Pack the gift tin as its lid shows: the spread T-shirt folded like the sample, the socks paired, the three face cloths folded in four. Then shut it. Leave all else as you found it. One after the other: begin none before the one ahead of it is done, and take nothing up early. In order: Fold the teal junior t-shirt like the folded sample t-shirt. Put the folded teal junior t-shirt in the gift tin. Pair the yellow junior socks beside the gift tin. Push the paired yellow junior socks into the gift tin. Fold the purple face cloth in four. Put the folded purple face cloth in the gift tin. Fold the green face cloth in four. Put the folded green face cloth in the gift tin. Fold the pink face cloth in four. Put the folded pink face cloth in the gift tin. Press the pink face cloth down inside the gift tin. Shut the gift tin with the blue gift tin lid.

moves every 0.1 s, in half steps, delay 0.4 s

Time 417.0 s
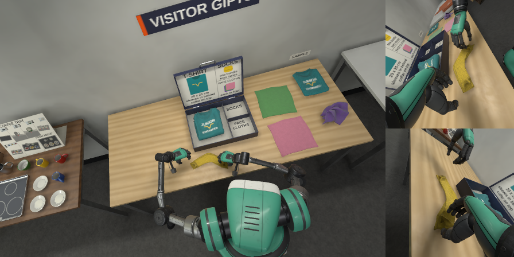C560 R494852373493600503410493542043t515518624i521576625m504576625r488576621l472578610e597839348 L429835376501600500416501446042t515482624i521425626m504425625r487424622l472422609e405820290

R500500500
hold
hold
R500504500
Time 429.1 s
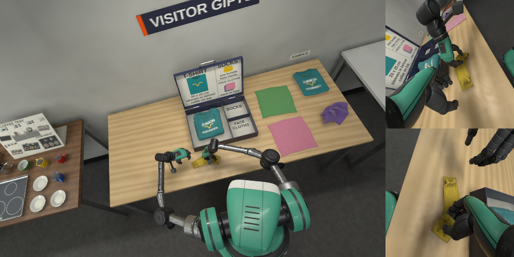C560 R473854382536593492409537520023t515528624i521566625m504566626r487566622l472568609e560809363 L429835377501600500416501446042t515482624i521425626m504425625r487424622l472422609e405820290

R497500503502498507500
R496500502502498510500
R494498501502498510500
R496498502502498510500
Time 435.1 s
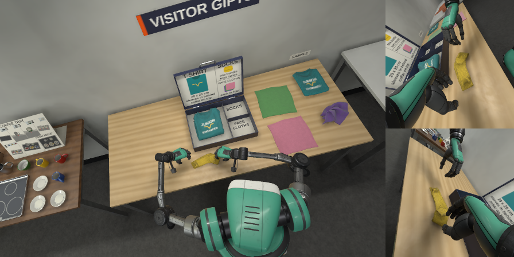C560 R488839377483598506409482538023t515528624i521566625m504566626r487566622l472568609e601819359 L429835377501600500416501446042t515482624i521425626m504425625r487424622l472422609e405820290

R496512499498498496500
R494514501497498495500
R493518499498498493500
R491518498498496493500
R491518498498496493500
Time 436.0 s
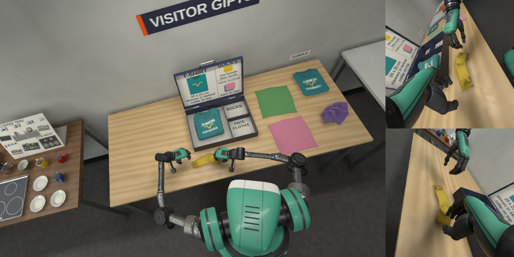C560 R486844376490599504407489535023t515528624i521566625m504566626r487566622l472568609e597820360 L429835377501600500416501446042t515482624i521425626m504425625r487424622l472422609e405820290

R490518499497496495500
R490520502498496496500
R491522505498496496500
R488516505498496496500
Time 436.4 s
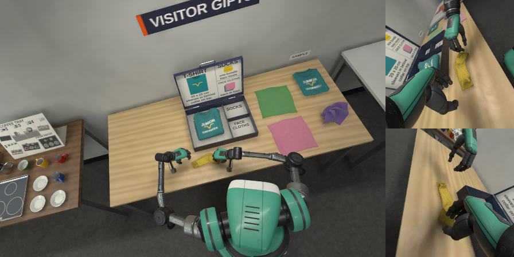C560 R484848376496600501406495533023t515528624i521566625m504566626r487566622l472568609e593820361 L429835377501600500416501446042t515482624i521425626m504425625r487424622l472422609e405820290

R486510507500496497500
R485504508501494498500
R482502509500494500500
R481500510500496500500
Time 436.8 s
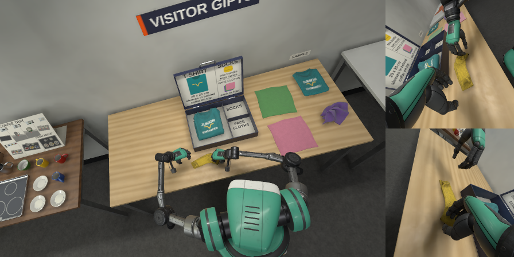C560 R482853377499600499405499530023t515528624i521566625m504566626r487566622l472568609e589821361 L429835377501600500416501446042t515482624i521425626m504425625r487424622l472422609e405820290

R480500509500496500500
R480500509502494501500
R477500509502494501500
R480500509500494500500
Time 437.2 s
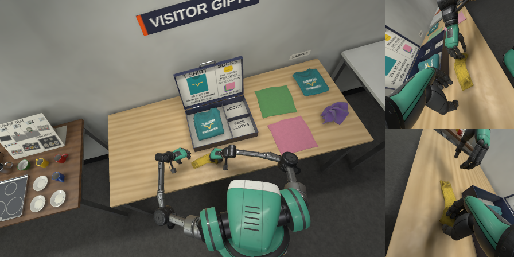C560 R479853379500600499404500527023t515528624i521566625m504566626r487566622l472568609e585820362 L429835377501600500416501446042t515482624i521425626m504425625r487424622l472422609e405820290

R480500509500494500500
R480500509500494500500
R481500507500494500500
R484500507500494500500
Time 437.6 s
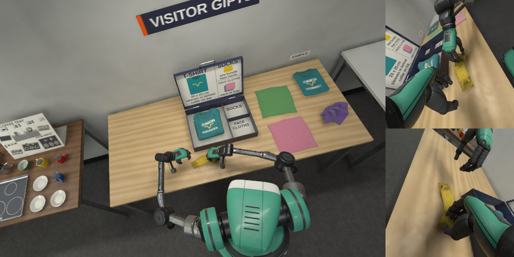C560 R474854381500600500403500522023t515528624i521566625m504566626r487566622l472568609e580820362 L429835377501600500416501446042t515482624i521425626m504425625r487424622l472422609e405820290

R486500504
R489500504500498503500
R492498501500498503500
R496498502500498500500
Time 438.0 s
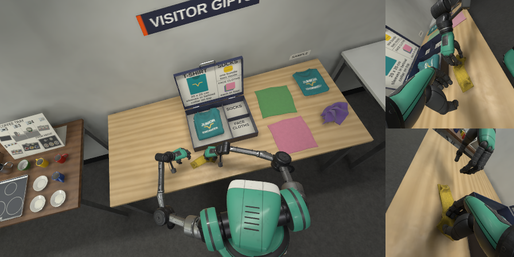C560 R470854383500600500402500518023t515528624i521566625m504566626r487566622l472568609e576819362 L429835377501600500416501446042t515482624i521425626m504425625r487424622l472422609e405820290

hold
R500500500
hold
R501498498 Lt500501500i500499500m500499500r500499500l500499500
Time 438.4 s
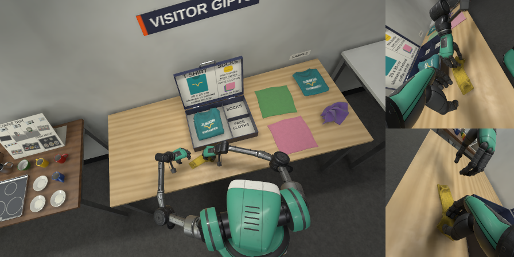C560 R468854383500600500401500516023t515528624i521566625m504566626r487566622l472568609e574819362 L429835377501600500416501446042t515482624i521425626m504425625r487424622l472422609e405820290

R500492500500502503500 L504504498500502500500
R500482500502502504500e507490504 L510510498500504500500
R498472499502502507500 L515518497501506498500
R498464499501504508500 L518522494501508498500
R501468498501506508500 L518520494501508498500
R506472499502508507500 L517518498501506498500
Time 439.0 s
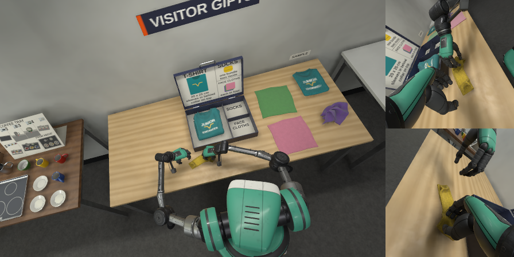C560 R468853383499600500401499517023t515528624i521566625m504566626r487566622l472568609e575818363 L430836376501600500415501447043t515483624i521424626m504424625r487423622l472422609e405820290

R511478499502508504500 L514516502501504498500
R516480500502508504500 L513514500
R523480498502508504500 L513512500500502500500
R529482496502508504500 L513512500500504500500
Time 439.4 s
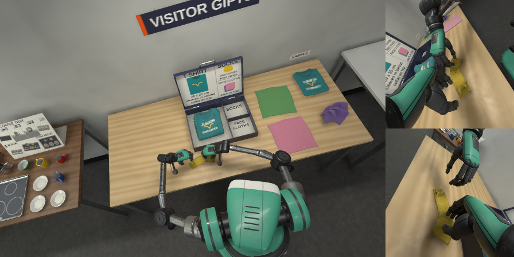C560 R468846383493600501402493520023t515528624i521566625m504566626r487566622l472568609e577817363 L433840376502600501413502451044t515483624i521424626m504424625r487423622l472422609e406822289

R537484497502508504500 L510510501
R541484498500508503500 L510510501
R545484499500508503500 L510510501501502498500
R549486497502508504500 L510510501
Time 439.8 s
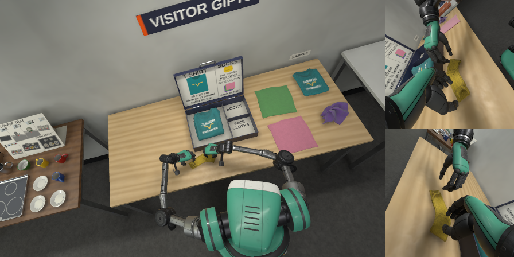C560 R472842383490599503404489526023t515528624i521566625m504566626r487566622l472568609e583817363 L436843376502600501412502453044t515483624i521424626m504424625r487423622l472422609e407824290

R552488497502508504500 L508508499500502500500
R552488497500508503500 L508508499500502500500
R555490496500508503500e556492486 L507508501
R555492496500506503500 L507508501500502500500
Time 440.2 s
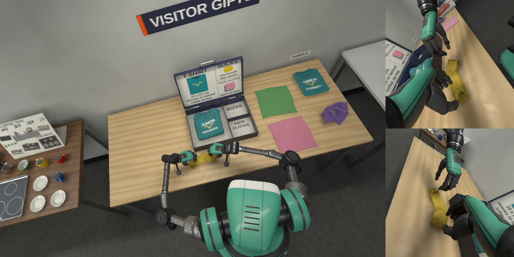C560 R480839383487599505406486532023t515528624i521566625m504566626r487566622l472568609e592818361 L438846376503600502411503455044t515483624i521424626m504424625r487423622l472422609e407825289

R555492499500508503500 L507506501500502500500
R555494499500508503500 L507506501500502500500
R554494498502508504500 L506508499501502498500
R551496498502508504500 L504508501501502498500
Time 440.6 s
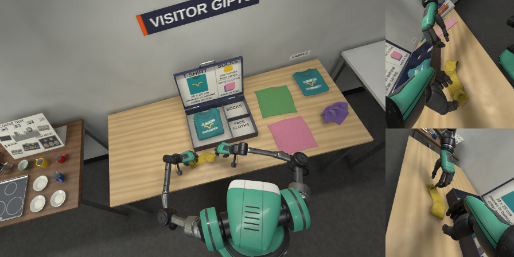C560 R492837382484599507409483537023t515528624i521566625m504566626r487566622l472568609e604817358 L440848376503600502410503456044t515483624i521424626m504424625r487423622l472422609e408826290

R548498501502506501500 L503506500500502500500
R546498502500504500500 L503506500
R543498502500502500500 L503508500
R543500502 L504508501
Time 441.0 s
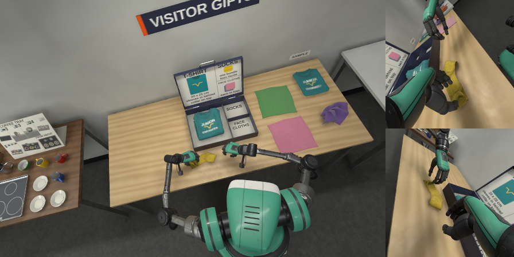C560 R503835382482598508412480542023t515528624i521566625m504566626r487566622l472568609e616816353 L441849376504600502410504457044t515483624i521424626m504424625r487423622l472422609e408827290

R544500503 L504508501
R543500505 L503508500
R543500505 L503508500
R541498503 L502506501
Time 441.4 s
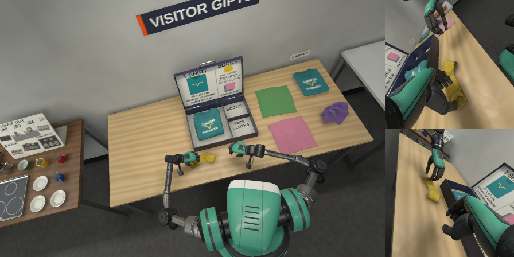C560 R513835383481598510413479545023t515528624i521566625m504566626r487566622l472568609e624814347 L442851376503600502409504458044t515483624i521424626m504424625r487423622l472422609e409827290

R537498502 L500506500
R531500503 L500504500
R524500502 L501504498
R517498501
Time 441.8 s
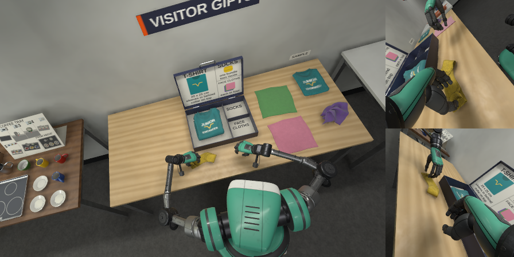C560 R522835384481598510413479545023t515528624i521566625m504566626r487566622l472568609e632811341 L442853377503600502409504458044t515483624i521424626m504424625r487423622l472422609e409828290

hold
hold
hold
L494500498500498500500
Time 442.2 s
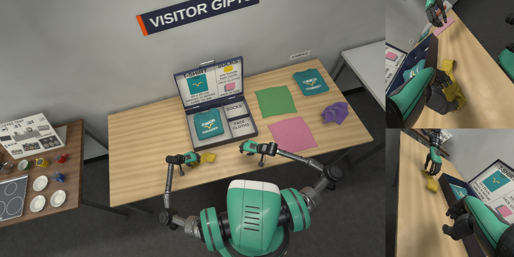C560 R528835384481598509413479545023t515528624i521566625m504566626r487566622l472568609e636809337 L442854377503600502409504458044t515483624i521424626m504424625r487423622l472422609e409828289

L490500497500494500500
L485500496500494500500
L485500496500494500500
hold
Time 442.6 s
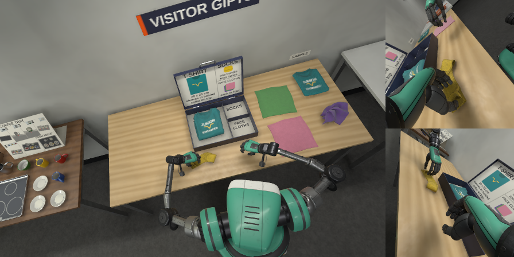C560 R529835384481598509413479545023t515528624i521566625m504566626r487566622l472568609e636809337 L442854376503600502410504458044t515483624i521424626m504424625r487423622l472422609e409828289

hold
hold
hold
L500506500
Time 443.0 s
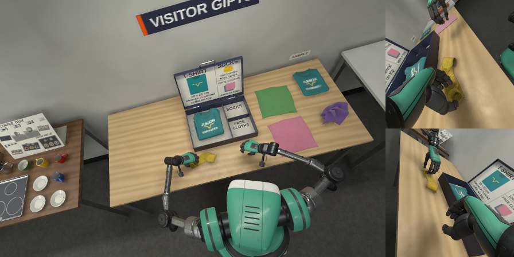C560 R529835384481598509413479545023t515528624i521566625m504566626r487566622l472568609e636809337 L439854376503600502411504454044t515483624i521424626m504424625r487423622l472422609e408827287

L500514500
L500516500
L500514500
L500510500
hold
